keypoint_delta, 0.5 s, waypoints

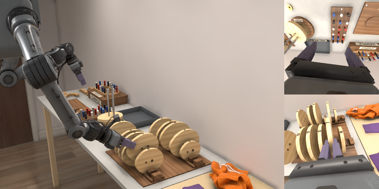R -74 674 1421, 74 52 42, 49 0 -87, 13. L -382 558 2075, 32 94 11, -33 0 94, 94. Base. Camera 818, -1 30 95, 100 4 0

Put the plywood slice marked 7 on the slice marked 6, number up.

R498340509494493510481501534 L500500500 B500500500
